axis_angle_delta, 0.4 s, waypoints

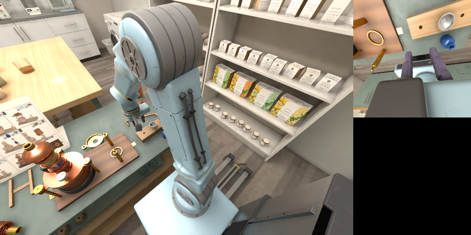R 426 26 149, 5 0 -100, 0 -100 0, 33. Base. Camera 0 134 643, 50 -43 -75, -65 -76 0

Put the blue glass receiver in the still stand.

position: -6.3 -11.1 -6.7; rotation: -0.19 0.98 0.01 2.5
